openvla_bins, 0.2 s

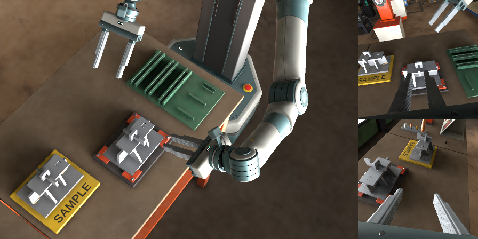R -224 -158 1550, -35 89 28, -91 -40 14, 72. L -21 66 1394, -70 -17 69, 58 -69 42, 25. Camera 1477, 8 -48 -88

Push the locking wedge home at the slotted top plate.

done
